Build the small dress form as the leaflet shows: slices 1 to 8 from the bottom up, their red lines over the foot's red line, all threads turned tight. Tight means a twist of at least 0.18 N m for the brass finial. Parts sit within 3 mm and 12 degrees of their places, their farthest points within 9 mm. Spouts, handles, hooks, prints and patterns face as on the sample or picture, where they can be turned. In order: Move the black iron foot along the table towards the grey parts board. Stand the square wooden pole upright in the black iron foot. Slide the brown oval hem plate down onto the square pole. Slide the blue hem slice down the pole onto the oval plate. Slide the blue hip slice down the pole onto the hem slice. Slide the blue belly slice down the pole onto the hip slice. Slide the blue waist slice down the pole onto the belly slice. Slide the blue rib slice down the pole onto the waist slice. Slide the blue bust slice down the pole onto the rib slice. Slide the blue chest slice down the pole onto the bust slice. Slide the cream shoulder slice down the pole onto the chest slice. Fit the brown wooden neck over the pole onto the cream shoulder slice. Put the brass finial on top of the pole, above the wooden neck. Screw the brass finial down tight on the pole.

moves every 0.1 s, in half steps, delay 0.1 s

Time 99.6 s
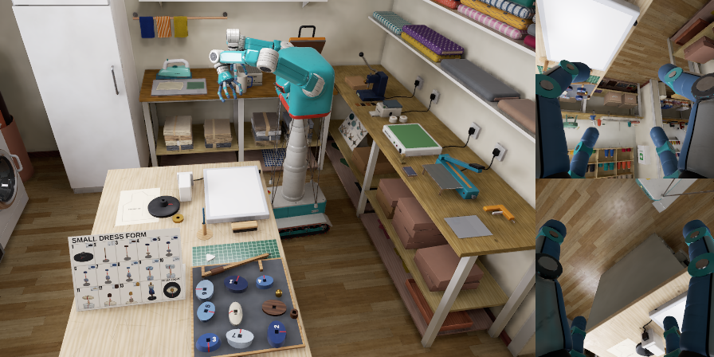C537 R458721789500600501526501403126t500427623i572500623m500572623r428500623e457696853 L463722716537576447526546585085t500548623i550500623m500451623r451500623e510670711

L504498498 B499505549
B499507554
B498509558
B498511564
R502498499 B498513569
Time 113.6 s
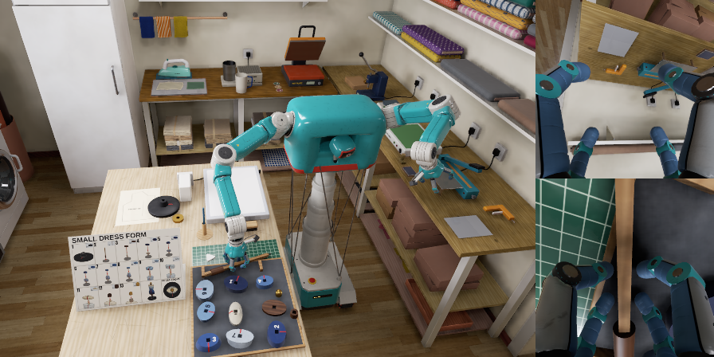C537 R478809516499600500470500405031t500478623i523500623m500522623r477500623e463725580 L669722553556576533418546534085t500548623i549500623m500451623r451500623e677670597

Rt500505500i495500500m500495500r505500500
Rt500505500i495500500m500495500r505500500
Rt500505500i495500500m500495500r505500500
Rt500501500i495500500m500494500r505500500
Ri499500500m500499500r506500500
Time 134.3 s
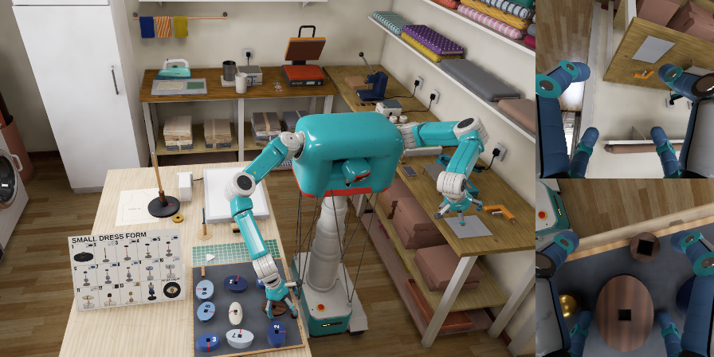C537 R525806467535594498428525436109t500439624i561500623m500561623r440500623e482719526 L677722508556576533418546534085t500548623i549500623m500451623r451500623e685670553

hold
hold
hold
R501500502
hold
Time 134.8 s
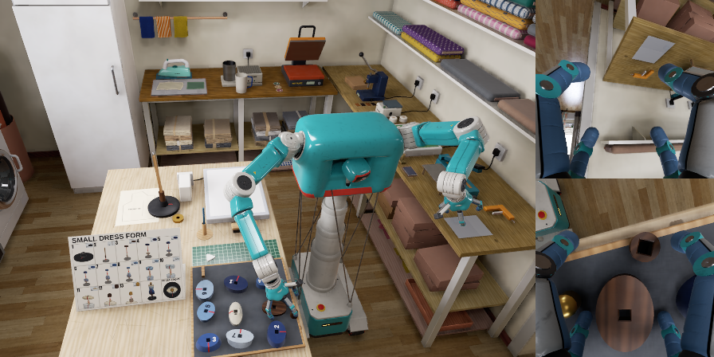C537 R525806467535594498428525435109t500439624i561500623m500561623r440500623e482719526 L677722509556576533418546534085t500548623i549500623m500451623r451500623e685670553

Rt500505500i495500500m500496500r504500500
R501500502499498498500t500512500i488500500m500488500r511500500
Ri487500500m500488500r512500500
Rt500508499i495500500m500489500r510500500
Rt500504499i495500500m500500501r499500500
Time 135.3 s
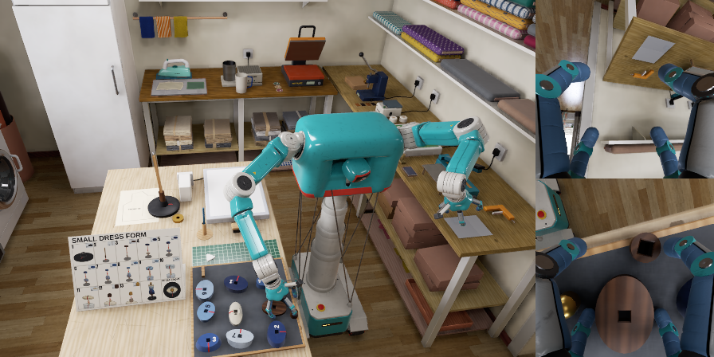C537 R525807468535594498428525435091t500449624i552500623m500553623r447500623e482720526 L677722509556576533418546534085t500548623i549500623m500451623r451500623e685670553

Rt500493500m500496500r503500500
Rt500496501i490500500m500490500r510500500
Rt500502501i485500499m500483499r517500499
Rt500509500i484500498m500480499r520500499
hold
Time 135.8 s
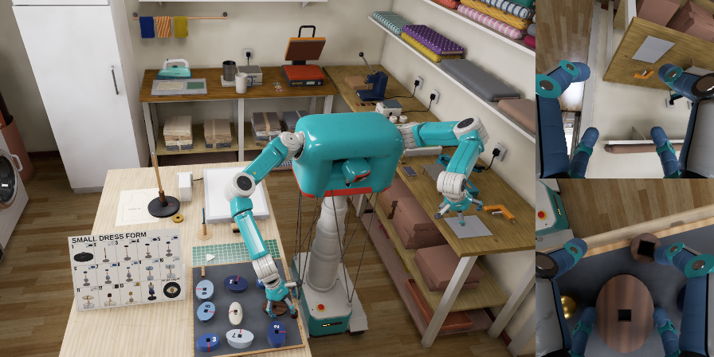C537 R525807467535594498429525435087t500450624i538500623m500551623r449500623e482720526 L677722508556576533418546534085t500548623i549500623m500451623r451500623e685670553

hold
R498498501t500496500i514500502m500496500r504500500
R498500501t500498500i516500502r505500500
R499500503m500495500r506500500
R499502503m500493500r508500500
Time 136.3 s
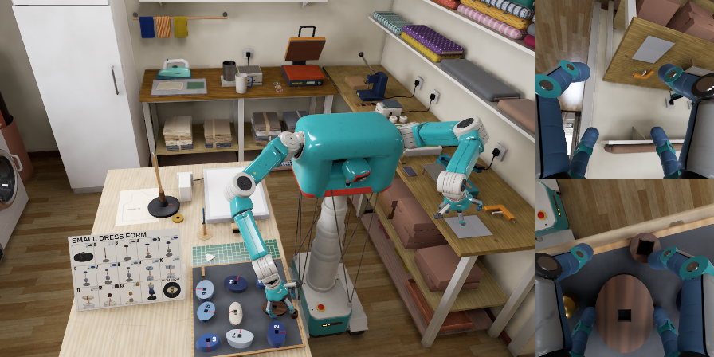C537 R525807467535594498428525435085t500453624i543500623m500551623r448500623e482720526 L677722509556576533418546534085t500548623i549500623m500451623r451500623e685670553

Rr509500500
Rm500492500r510500500
Rm500491500r511500500
Rm500490500
Rm500489500r512500500
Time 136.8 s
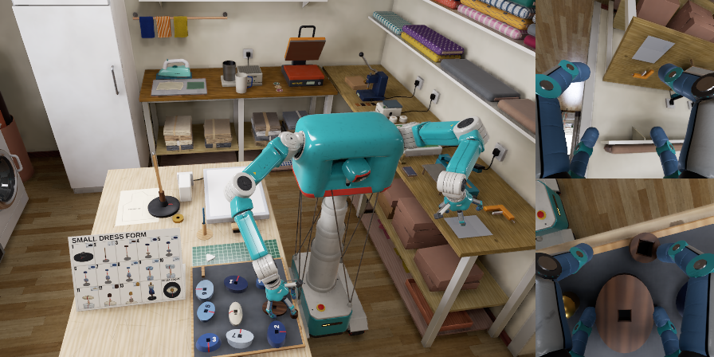C537 R525807467535594498428525435084t500453624i547500623m500551623r448500623e482720526 L677722509556576533418546534085t500548623i549500623m500451623r451500623e685670553

Rm500489499r513500499
R498496501m500488499r514500499
R499490503m500487499r515500499
R499478503m500486499r515500499
R499456503r516500499
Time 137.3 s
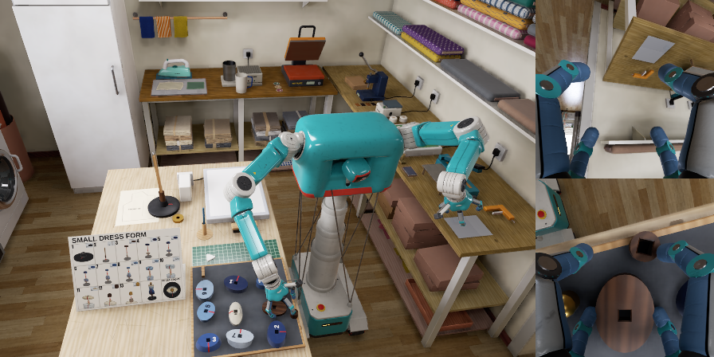C537 R525806467535594498429525435084t500453624i547500623m500551623r449500623e482719527 L677723508556576533418546534085t500548623i549500623m500451623r451500623e685670553

R497436504500502500500m500485499
R486424512500506500500m500484499r517500499
R470420524500512500500m500483499r518500499
R449418537500520500500m500482499
R436418546500524500500r519500499e444436566
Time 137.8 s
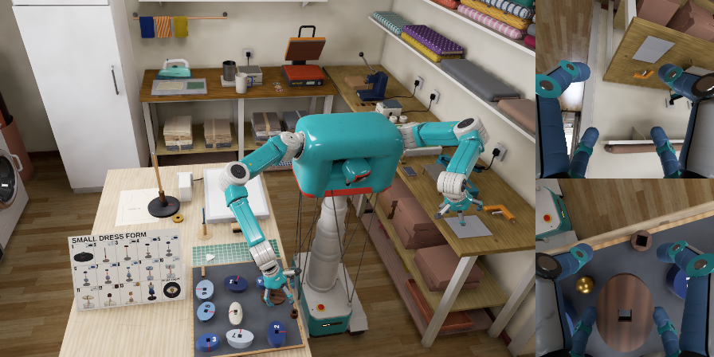C537 R520789470535594495424525440084t500453624i547500623m500551623r450500623e472706535 L677722508556576533418546534085t500548623i549500623m500451623r451500623e685670553

R427418552500526500500m500481499
R427418554500528500500m500480499r520500499
R424418554502528499500m500479498r521500498
R424416554502528499500
R424418554501528502500m500478498r522500498
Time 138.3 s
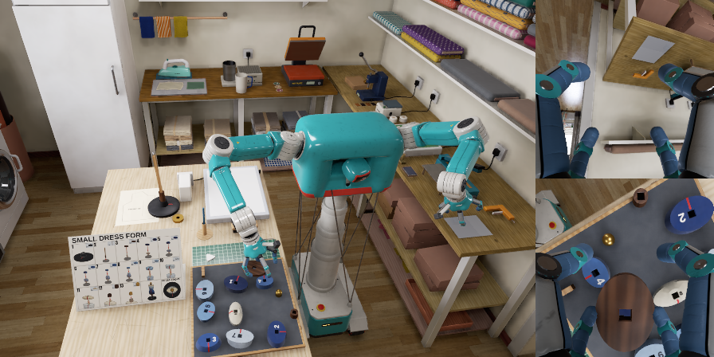C537 R501767483533593486412525461084t500453624i547500623m500551623r450500623e458694558 L677722509556576533418546534085t500548623i549500623m500451623r451500623e685670553

R424418554501528502500m500477498
R424420554500528500500r523500497
R422422554500528500500m500476497
R419426556500528500500m500475497r524500497
R417434557500530500500
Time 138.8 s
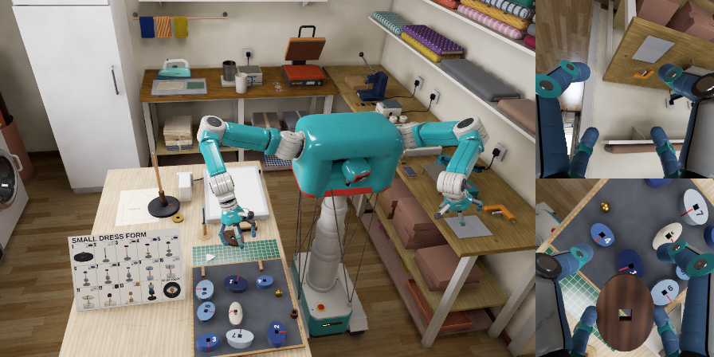C537 R480747497527594478404524485084t500453624i547500623m500551623r450500623e452690582 L677722509556576533418546534085t500548623i549500623m500451623r451500623e685670553

R411444560502532499500m500474497
R407454564502532499500m500473496r525500496e498510572
R402462567500534500500r526500496
R401470570500536500500m500472496
R399474570501536502500r527500496
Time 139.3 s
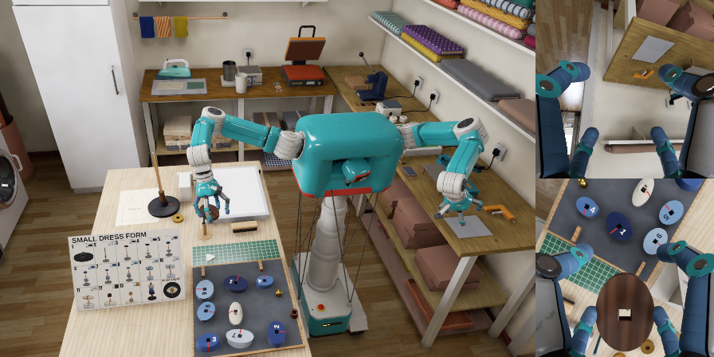C537 R455734514520594471404525515083t500453624i547500623m500550623r450500623e452692603 L677722509556576533418546534085t500548623i549500623m500451623r451500623e685670553

R397476571501536502500m500471495r527500495
R395478572500536500500r528500495
R398478573500536500500m500470495e509508540
R402480569500534500500r529500495
R412482562500530500500m500469494r529500494
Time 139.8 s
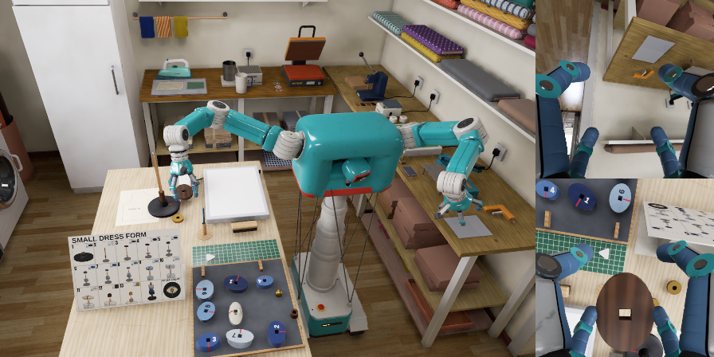C537 R427728532509594466415525546083t500453624i547500623m500550623r450500623e454693614 L677722509556576533418546534085t500548623i549500623m500451623r451500623e685670553

R435486548501524502500
R461488529501514502500m500468494r530500494
R482494513
R496496504500502500500m500467494r530500494
Rm500466493r531500494
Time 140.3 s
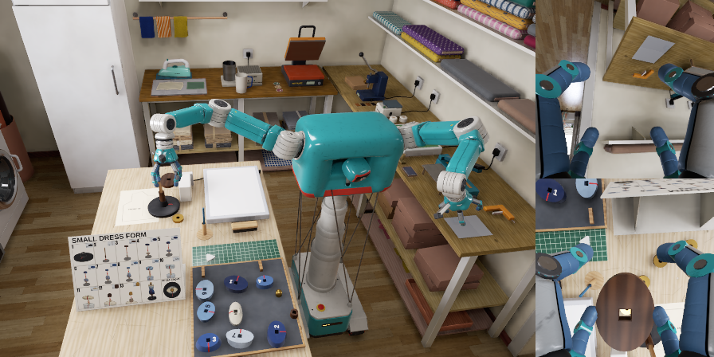C537 R415726541504594465422525558083t500453624i547500623m500550623r451500623e455692616 L677722509556576533418546534085t500548623i549500623m500451623r451500623e685670553

Rr531500493
R500498500m500465493r532500493
Rm500465492
Rm500464492 B497500500
Rr533500493 B488500500
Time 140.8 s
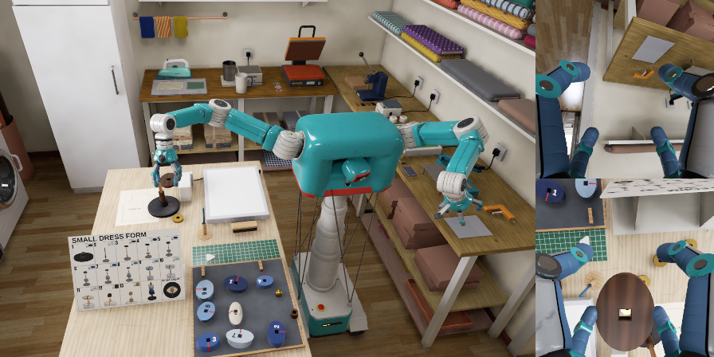C537 R414726541504594465423525558083t500453624i547500623m500550623r451500623e455692617 L677722509556576533418546534085t500548623i549500623m500451623r451500623e685670554

Rm500463491r533500492 B476500500
Rr534500492 B464500500
Rm500462491 B454500499
B445500499
Rr535500492 B439500499
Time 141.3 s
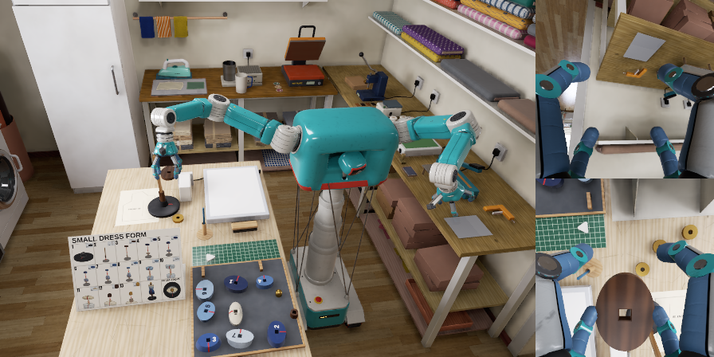C537 R411726558504594465423525558083t500453624i547500623m500550623r451500623e451692637 L674722526556576533418546534085t500548623i549500623m500451623r451500623e682670574

Rm500461490r535500491 B436500499
B436500498
Rr536500491 B439500498
B445500498
Rm500460490 B453500498
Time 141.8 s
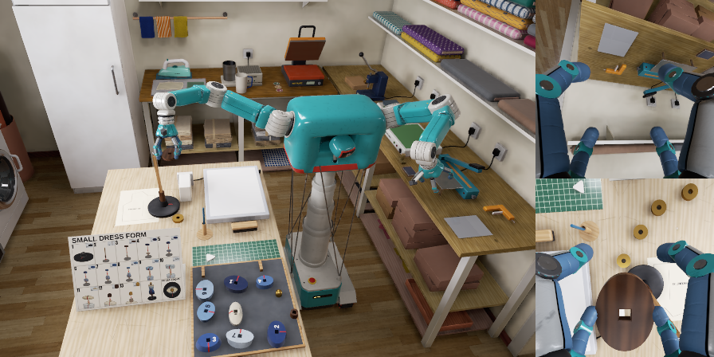C537 R406726591504594465423525558083t500453624i547500623m500550623r451500623e445692669 L668722559556576533418546534085t500548623i549500623m500451623r451500623e676670606

Rr537500491 B463501498
B475501498
hold
hold
hold
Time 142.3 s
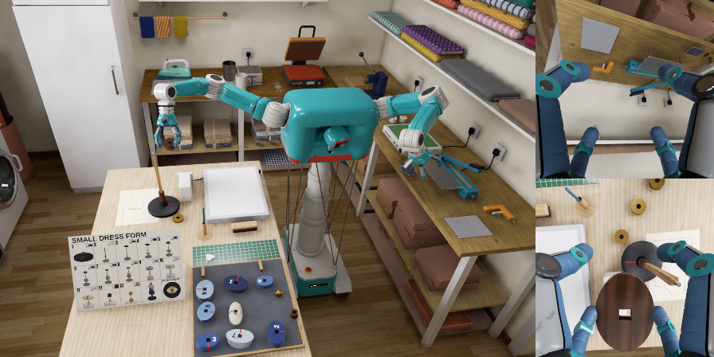C537 R403726606503594465423525559083t500453624i547500623m500550623r451500623e443692680 L665722572556576532418546534085t500548623i549500623m500451623r451500623e674670616

Rr538500490
hold
hold
Rr539500490
R500498500
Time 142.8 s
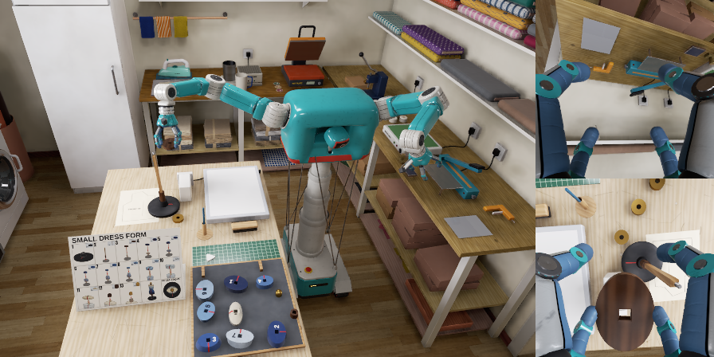C537 R403726605503594465423525559083t500453624i547500623m500550623r451500623e443692680 L665722572556576533418546534085t500548623i549500623m500451623r451500623e674670616

hold
hold
Rr540500490 B500500500
hold
R492498497
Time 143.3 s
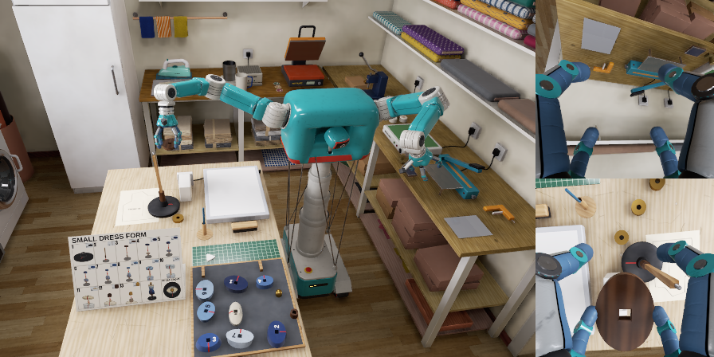C537 R403726605503594465423525559083t500453624i547500623m500550623r451500623e443692680 L665722572556576533418546534085t500548623i549500623m500451623r451500623e674670616

R481500494
R462502486502498499500
R445502480
R440504478504498500500
R445506478504498500500
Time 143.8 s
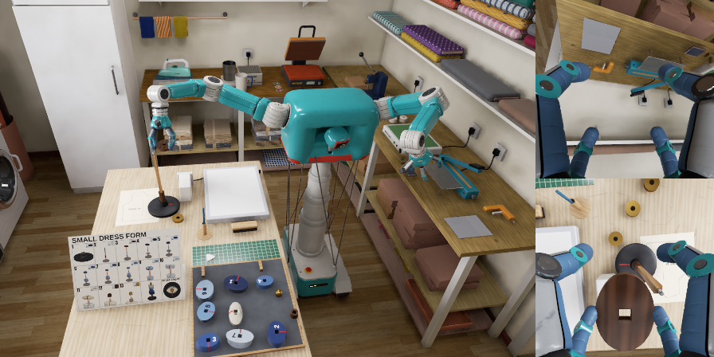C537 R394727602504594466423525558083t500453624i547500623m500550623r451500623e440692668 L665722572556576533418546534085t500548623i549500623m500451623r451500623e674670616

R459510485
R473512491500498500500
R485520496
R494526501
R498530501
